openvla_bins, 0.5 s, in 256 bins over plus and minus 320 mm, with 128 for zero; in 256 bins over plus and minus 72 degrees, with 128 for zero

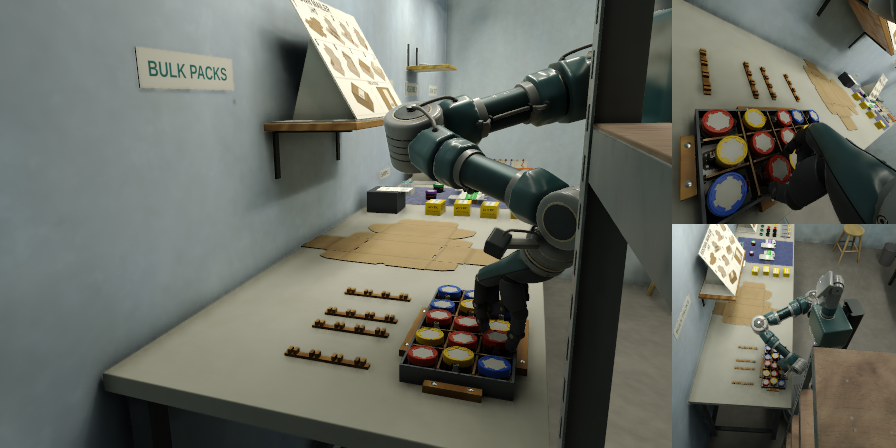R 231 157 709, 2 97 25, -38 -22 90, 23, tips 15 20 124, 16 71 126, 6 45 63, -10 43 56, -22 42 51. Base. Camera 367, -3 -97 -23

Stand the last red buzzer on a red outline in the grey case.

128 129 128 128 128 128 20 129 127 128 128 129 128 128 128 128 128 128 128 128 128 128 128 128 128
